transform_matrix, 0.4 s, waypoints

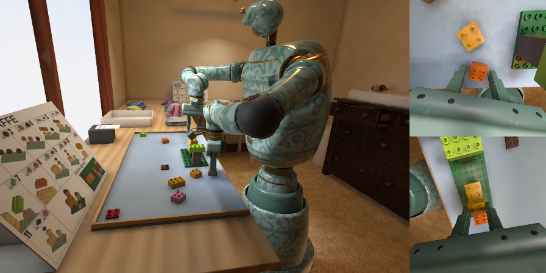R 404 -51 115, 10 11 -99, 99 2 10, 30. L 354 146 28, 0 0 -100, -25 -97 0, 45. Base. Camera 526 848 377, -18 -94 -30, -98 18 3
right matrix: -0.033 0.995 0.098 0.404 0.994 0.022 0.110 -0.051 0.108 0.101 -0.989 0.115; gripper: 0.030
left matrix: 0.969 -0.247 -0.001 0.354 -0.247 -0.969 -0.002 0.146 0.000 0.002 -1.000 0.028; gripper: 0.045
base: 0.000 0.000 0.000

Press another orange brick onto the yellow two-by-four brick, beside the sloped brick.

right matrix: -0.027 1.000 -0.006 0.406 1.000 0.027 0.008 -0.049 0.008 -0.005 -1.000 0.109; gripper: 0.021
left matrix: 0.969 -0.247 -0.002 0.354 -0.247 -0.969 -0.001 0.146 -0.002 0.001 -1.000 0.026; gripper: 0.021
